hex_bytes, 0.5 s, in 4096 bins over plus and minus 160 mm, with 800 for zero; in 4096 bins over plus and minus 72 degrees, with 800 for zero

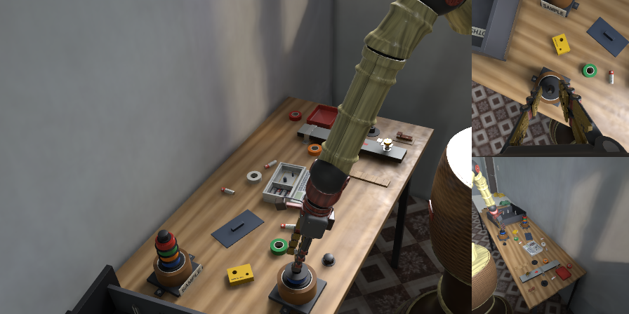R 46 942 791, -28 96 3, 10 0 100, 38. Base. Camera 1082, -7 61 79, 99 11 0

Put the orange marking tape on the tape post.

8B4A494837D280589F757800800800
